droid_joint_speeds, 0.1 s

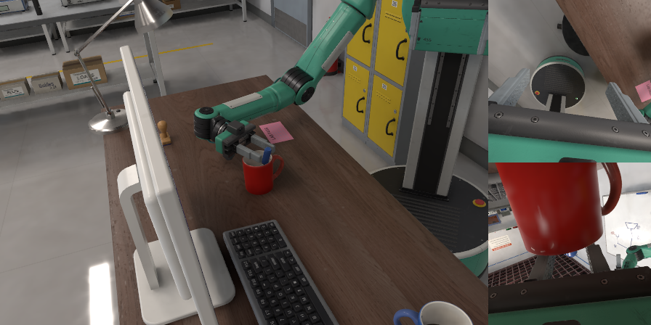R joints 30 27 10 60 103 -97 96, 666 -379 122, 26 96 -10, -96 26 1, 42. L joints 109 14 -88 84 -72 98 -108, 578 -14 398, 0 0 -100, 0 -100 0, 110. Torso joints 592. Camera 1447 6 688, -72 -41 -56, -45 89 -8

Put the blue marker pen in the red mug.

[0.01, 0.04, 0.02, 0.00, 0.02, -0.03, 0.03, 0.62, 0.00, 0.00, 0.00, 0.00, 0.00, 0.00, 0.00, 0.00, 0.001]
